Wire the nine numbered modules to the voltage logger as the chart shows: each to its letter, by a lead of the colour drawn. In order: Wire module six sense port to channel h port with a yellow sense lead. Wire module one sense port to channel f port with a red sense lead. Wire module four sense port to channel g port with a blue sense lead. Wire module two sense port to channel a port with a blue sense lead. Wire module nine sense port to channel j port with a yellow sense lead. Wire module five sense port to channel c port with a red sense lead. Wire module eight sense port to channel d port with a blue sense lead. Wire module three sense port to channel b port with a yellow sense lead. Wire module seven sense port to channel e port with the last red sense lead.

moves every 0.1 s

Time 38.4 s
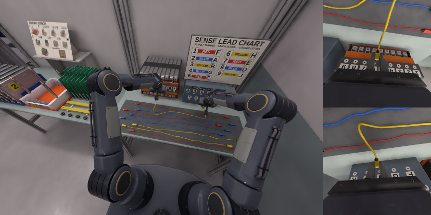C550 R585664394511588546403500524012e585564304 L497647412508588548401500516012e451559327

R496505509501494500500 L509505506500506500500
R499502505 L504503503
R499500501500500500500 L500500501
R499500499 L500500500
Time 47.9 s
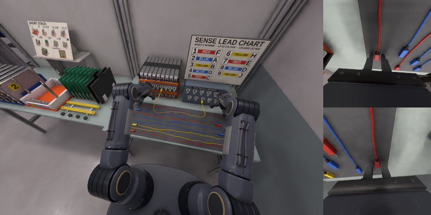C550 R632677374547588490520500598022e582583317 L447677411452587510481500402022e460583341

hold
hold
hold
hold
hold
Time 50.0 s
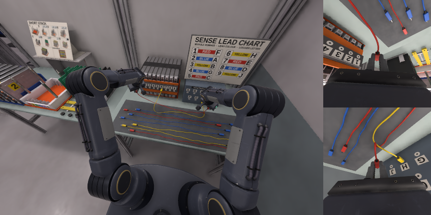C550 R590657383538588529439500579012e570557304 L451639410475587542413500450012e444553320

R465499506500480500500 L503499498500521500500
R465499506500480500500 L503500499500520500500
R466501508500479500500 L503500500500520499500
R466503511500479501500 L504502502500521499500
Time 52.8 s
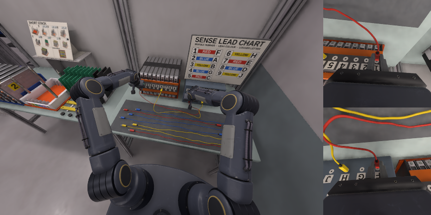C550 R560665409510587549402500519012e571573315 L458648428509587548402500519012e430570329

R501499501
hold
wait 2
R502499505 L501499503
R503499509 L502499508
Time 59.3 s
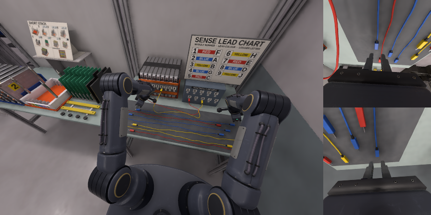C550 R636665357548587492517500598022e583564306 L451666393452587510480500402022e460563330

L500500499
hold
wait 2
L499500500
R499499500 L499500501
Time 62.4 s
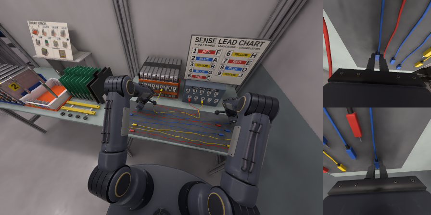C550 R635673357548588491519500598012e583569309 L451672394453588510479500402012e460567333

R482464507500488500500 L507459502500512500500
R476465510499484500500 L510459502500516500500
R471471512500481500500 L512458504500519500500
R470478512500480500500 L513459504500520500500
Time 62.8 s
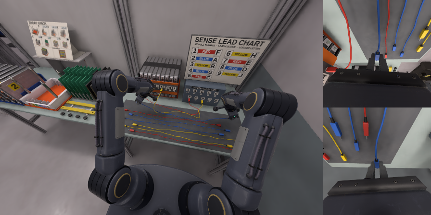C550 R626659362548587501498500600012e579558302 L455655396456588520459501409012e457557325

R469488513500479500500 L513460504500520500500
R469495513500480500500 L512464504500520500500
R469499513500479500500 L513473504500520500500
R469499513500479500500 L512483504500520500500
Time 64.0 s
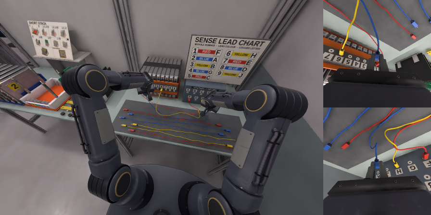C550 R589656379530587538421500561012e574552298 L471639402487587547404500473012e446548315

R472507522500480500500 L515507514500520499500
R473511528500480501500 L515512520500520499500
R475514530500480501500e514524518 L516513522501520500500
R477513529501481500500e513525518 L515512521501519500500
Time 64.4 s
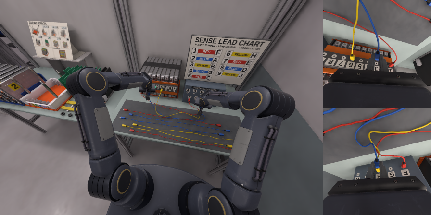C550 R577661390517588545407500536012e577559303 L478644410501587548400500502012e442555321

R481510523501485500500 L513510517501515500500
R486508518501489500500 L509508513500511500500
R493504510 L506504508500506500500
R498502504500498500500 L502502504
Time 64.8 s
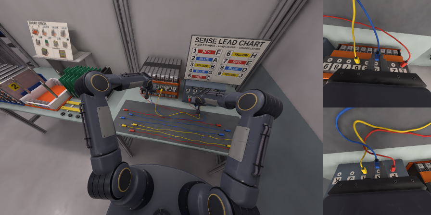C550 R571665397510587548402500520012e580566308 L482648416509588548402500518012e440561327

R499500501
hold
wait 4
R501500499
hold
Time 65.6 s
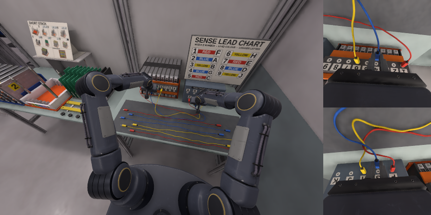C550 R571665398510587547402500519012e580567309 L482648416509587548402500518012e440562327

hold
hold
R502500507 L501501508500501500500
R504501514 L503503516
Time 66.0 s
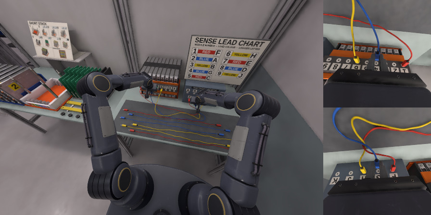C550 R572665400510587548402500519012e580567310 L482648419509587548402500519012e441563328

R504501515 L503503516500501500500
R502500510501500500500 L503500511
R501498508 L502498508
R502499508 L502498508
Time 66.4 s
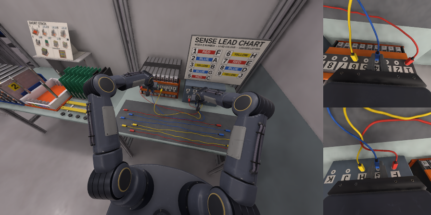C550 R573666405510587548402500519012e581571312 L483649424510587547402500520012e442567332

R503499510 L503499510
R503499511 L503499511
R504498513 L503499512
R504498512 L503500513
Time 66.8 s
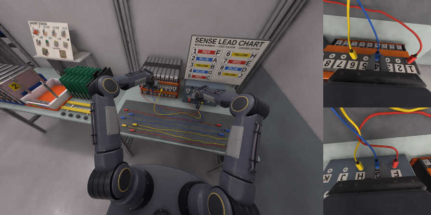C550 R573666409509588547402500519012e581575315 L484649428509588546402500520012e444570335

R504498511502500500500
L502500509
hold
hold
R502498503 L501500504
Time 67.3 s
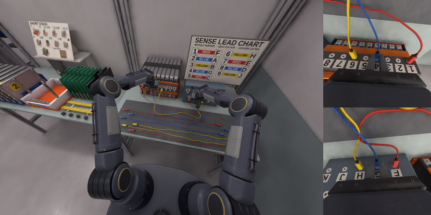C550 R574666410509588547402500519012e582577316 L484649428509588546402500520012e445572336

R502498500 L500500500
R501498498 L500500498
R501498498
R501498498
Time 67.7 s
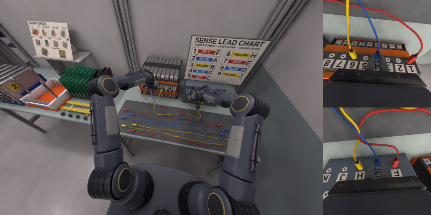C550 R573666409509587548402500519012e581575314 L484649427510588547402500520012e444570334

hold
hold
R501498498500500500515 L500499498501500500514
R501498498500500500510 L500499498500500500510
hold
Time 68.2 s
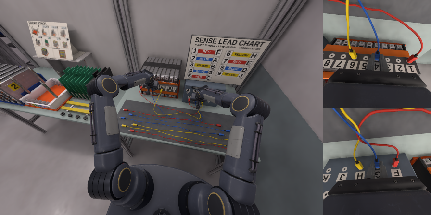C550 R573666408509587548402500519012e581575313 L484649426510587548402500520019e444569333

hold
hold
hold
hold
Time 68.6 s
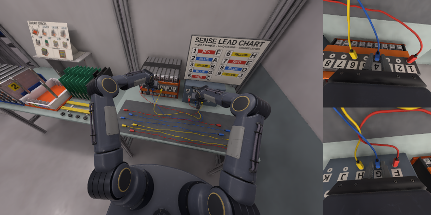C550 R574666408509587548402500519022e581575313 L484649426510588547402500520022e443569333

hold
R500498497 L500498498
R500494495 L500494495
R501488489500502500500 L497488490501499500500
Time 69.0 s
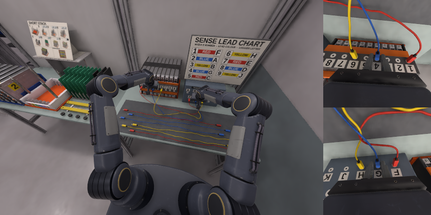C550 R573664407509587548402500519022e581574312 L484648425510588547402500520022e443569333

R503482481500505500500 L493482483501496500500
R507481473500509500500 L488480477500491500500
R512483469500514500500 L483482474500485500500
R518489469500518500500 L480488475500482500500
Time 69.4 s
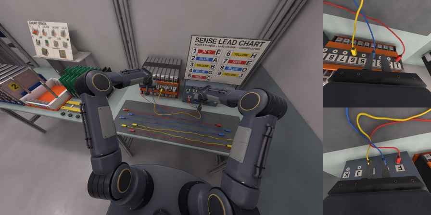C550 R577658397516587546406500534022e580563306 L478641417502587549400500504022e442559326

R521494470500520500500 L479494478500480500500e503484485
R522498471500521500500 L480498480499479500500
R522499473500521500500e493490493 L480500481499479500500
R522499473500521500500 L479499481500479500500
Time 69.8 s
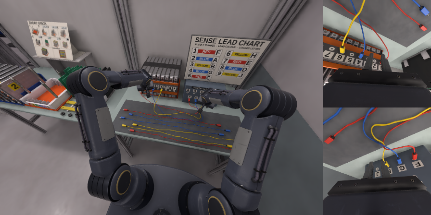C550 R587657385529587540420499560022e575556302 L470640409488587547403500475022e444553320

R523499473499520500500 L479499481500479500500
R522500473499520500500 L480499482500480500500
R523500472500521500500 L479500482500479500500
R522499473500520500500 L480500481500480500500
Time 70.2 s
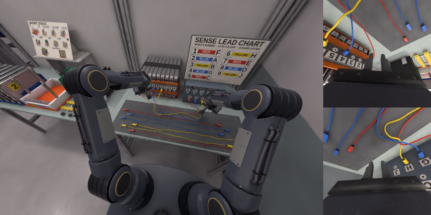C550 R596657375539587530440499580022e573553299 L461640402475587542414501448022e446549316

R522499473500520500500 L480500481500480500500
R523500473500521500500 L479504481500479500500
R522500473500521500500 L479513481499479500500
R522499473499521500500 L479524481499479500500
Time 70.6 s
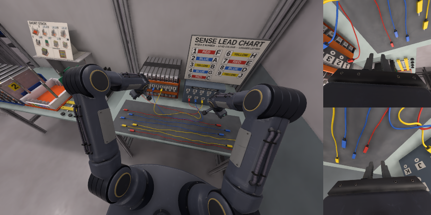C550 R605657364545587517466499594022e572551298 L453644394465588533433501426022e448547315

R522499473499520500500 L479532482500480500500
R523502473500520500500 L479535482500479501500
R522506474500520500500 L480533482500480500500
R523511473500521500500 L480530481500480500500e502514515
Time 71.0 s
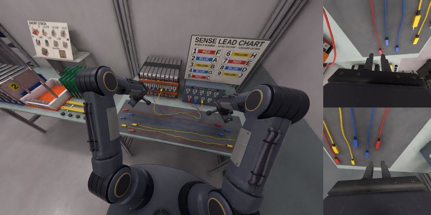C550 R613658355548588505491499600022e573551297 L445656388457587523454500411022e452552320

R523515473500520500500 L479526481500480500500
R519516477500517500500 L482520484500483500500
R514514483500513500500 L487514488500487500500
R509511489500508500500 L492508493500492500500
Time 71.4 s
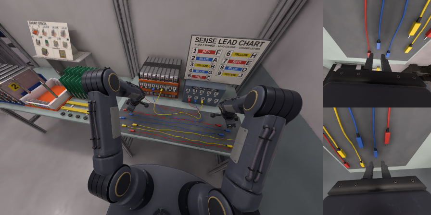C550 R621665345547588492517499599022e575554300 L438666382453587511479501402022e451556324

R504507495 L497504496500496500500
R501503498500501500500 L499502498
L500501499
R499500499
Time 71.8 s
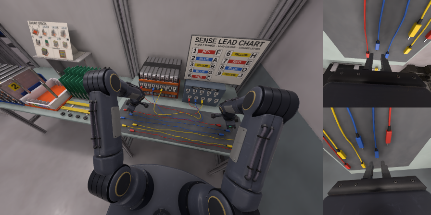C550 R622666345547588491519500598022e576556301 L437667381452587510481500402022e452556325

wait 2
R500499499
hold
R501504499 L500504499
R502513499499501500500e504511509 L500513499
R502520499e504515512 L500520500
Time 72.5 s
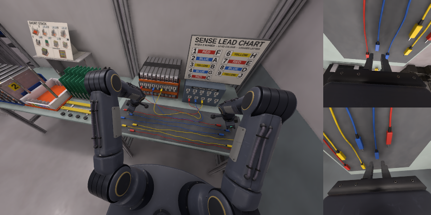C550 R622669345547588491519500598022e576557303 L437669381452587510481500402022e452558326

R501522499e501515513 L501521500
R500518499e500512511 L500517499
R500511499e500509507 L500511499
R500506499e500505504 L500507499
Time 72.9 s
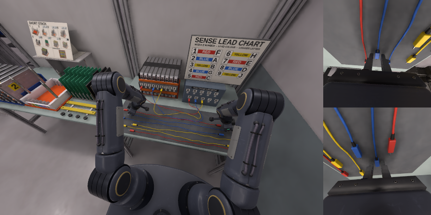C550 R623676345547588490520501598022e577562306 L437676381452587510481500402022e454562330

Re500503502
hold
hold
R499499499500500499478 L499499499500500500478
hold
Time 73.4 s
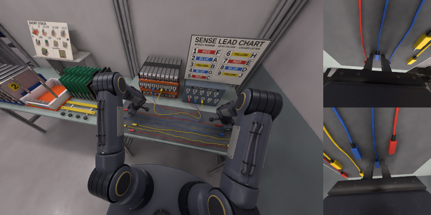C550 R623677344548587490520500598022e576563307 L437677381452587510481500402022e454563330

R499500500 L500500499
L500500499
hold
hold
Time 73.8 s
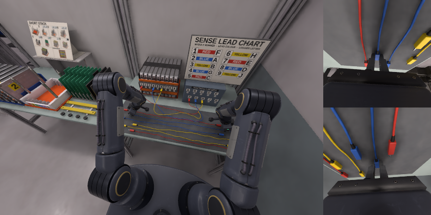C550 R622677345548587490520500598012e576563307 L437677381452587510481500402012e454563330

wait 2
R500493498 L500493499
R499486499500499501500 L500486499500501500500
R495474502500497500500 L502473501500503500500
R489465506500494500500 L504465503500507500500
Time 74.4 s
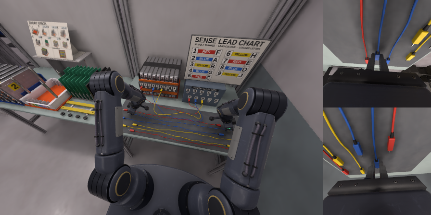C550 R622672345548587491518501598012e576559304 L437672381452587510479500402013e453559327

R480459512500488500500 L507459507500512500500
R473459516500484500500 L509460508500516500500
R469459519500481500500 L510459511500519500500
R467458521500480500500 L511458512500520500500
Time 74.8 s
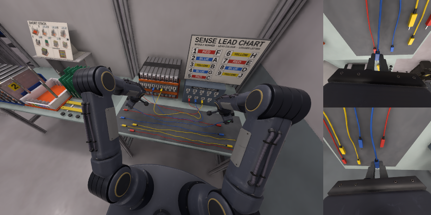C550 R612655352549587502496500600012e572549295 L441655385456588520458500409012e449550318

R467461520500480500500 L511461511500520500500
R466463521500479500500e500487481 L513463512500521500500
R467473520500480500500 L511473511500520500500
R467483521500480500500 L512482512500520500500
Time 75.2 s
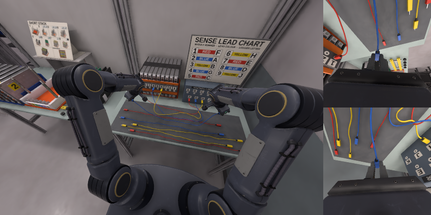C550 R598641360546587515468501595012e571543288 L446641390464588532434500425012e445545311

R467493521500479500500 L512492512500520500500
R468497520500479500500 L511498512500520500500
R467499520501480501500 L511499511501521500500
R466499521501480501500 L511499511501521500500
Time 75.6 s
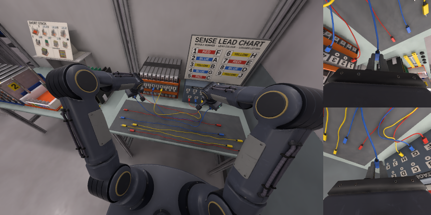C550 R584639369540588528442500581012e569543288 L451639396474588541415500447012e442545310

R467500520500480500500 L511499511500520500500
R467500521500479500500 L512499512500520500500
R467501522500479500500 L512500513500520500500
R469502524500480500500 L513502515500520500500e486511510
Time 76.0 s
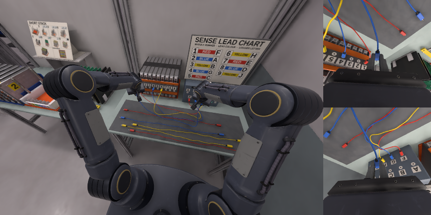C550 R570639378530588538421501561012e568545291 L456639401487588546404500474012e439547311

R470507529501480501500 L513507521500520499500
R471512535500479501500 L514512527500521499500
R472514538500480500500 L515514529501520500500
R473514537500481500500 L515513529501519500500
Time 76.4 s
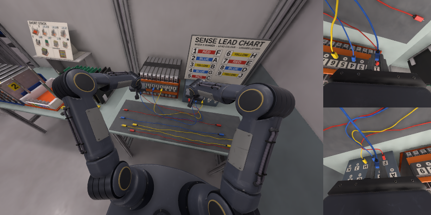C550 R558644392518588544407501536012e568553300 L461644411501588548400500502012e434555319

R479511530501485501500 L512510523501515500500
R486508522501489501500 L508508517500511500500
R493504512501494500500 L506504509500506500500
R497502505 L503502504
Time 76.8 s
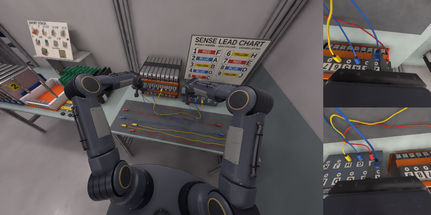C550 R552648402510588547402500520012e568561307 L465648419509588547402500519012e432563325

L501500500501501500500
hold
L500499499
hold
hold
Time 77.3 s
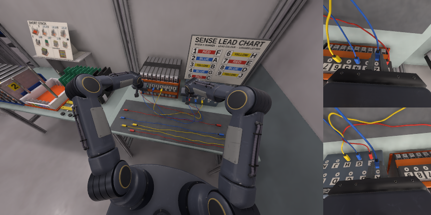C550 R551648402510588547402500520012e568561308 L465648420510587548402500520012e432564326

hold
hold
hold
L501498499
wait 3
R502500507 L501500503497500501500
R504501514501500500500 L502501507494500502500
R504502515 L503501510492499502500
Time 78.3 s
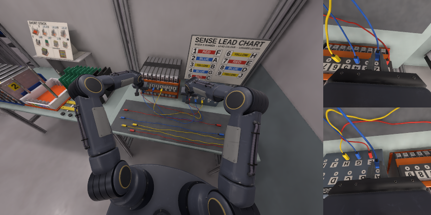C550 R552648406510587547402500520012e568563310 L465648422509589544402500520012e433566328

R504500511 L503500510492499501500
R502498508 L502499509
R502498508 L502500507
R502499509 L502499506
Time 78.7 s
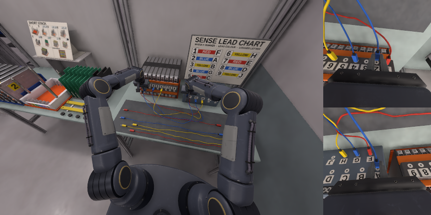C550 R553648410510587548402500520012e568567312 L466649426508592537402501519012e436571333

R503500510 L502499506
R503500512 L502499506
R504500512 L502500505
R503500510 L502499504
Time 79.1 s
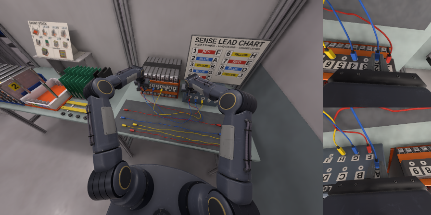C550 R554648413510588547402501520012e568570315 L467649429507592537402500518012e438574335

hold
hold
hold
R502500504 L503499506
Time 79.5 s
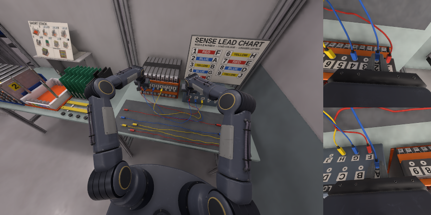C550 R554648414510588546402501520012e568571316 L467649429507593537402500519012e438574336

R501500500 L504499510
R501500499 L504499511
R500500498 L503499512
L503499510
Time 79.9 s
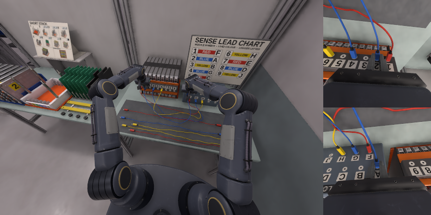C550 R554648414510587548402500520012e568569315 L467648431507593535402500519012e440577338

hold
hold
L502499505
L501499501
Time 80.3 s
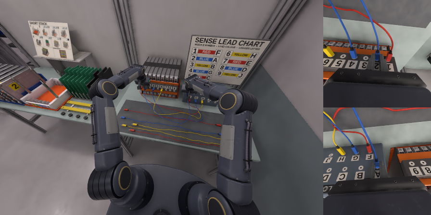C550 R554648413510587548402500520012e568569315 L467648431507593536402500519012e440577337

L501499499
L501499498
hold
hold
R501500498500500500514 L502499498500501500514
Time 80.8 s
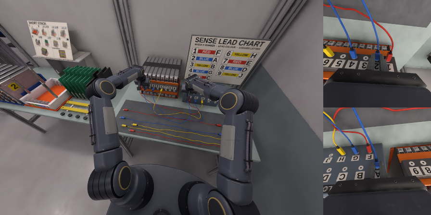C550 R553648413510587548402500520012e568569313 L467649430507592538402500518012e439575335

R501500498500500500510 L502499498500501500510
hold
hold
hold
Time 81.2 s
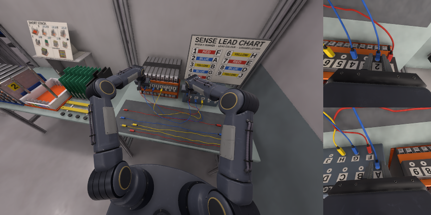C550 R554649412510587548402500520024e568569313 L467649430507592538402500519026e439575335

hold
R500498499
R500495497 L499495496
R500491493 L499491493500499500500
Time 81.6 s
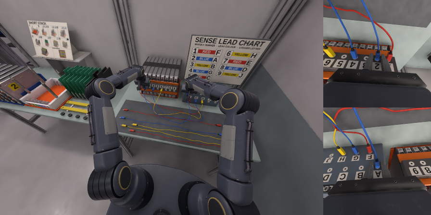C550 R553647412510587548402500520022e568568313 L467648429508592538402500519022e438574335

R503485483500502500500 L497485485500497500500
R509481474500506500500e507478483 L496481477500494500500
R518481466500511500500 L494480469501489501500
R526485461500515500500 L494484465501485501500
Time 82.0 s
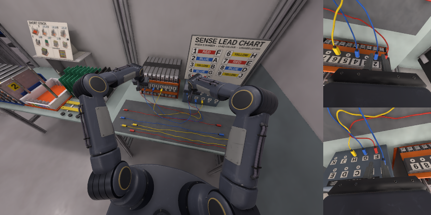C550 R558641401515587547405500530022e570559306 L465641420503592539400499508022e436564328

R532492461500517500500 L494491466501482501500e502474478
R534496463500518500500 L494496469501481501500
R535500465499519500500 L493499470501481501500
R535500465500519501500 L493499471501481501500
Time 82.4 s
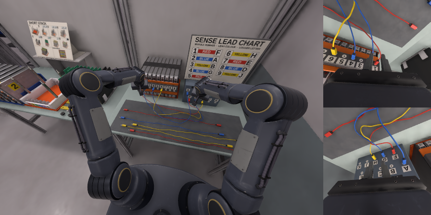C550 R572639387526587541415500553022e571550296 L462639407491591540402499481022e438554319

R534500465500518500500 L494499471501481501500
R534499465500518500500 L494499471501481501500
R534499466499518500500 L494499471501481501500
R534499466499518500500 L494500472501481501500
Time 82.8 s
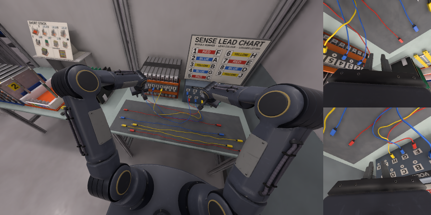C550 R586639373535587534432500573022e572545289 L460639396479590537410498456022e442547313

R535500465499519500500 L494500471501481501500
R535500464500519500500 L493499470501481501500
R534500466500518500500 L493499471501481501500
R534501466500518500500 L493501472501481501500
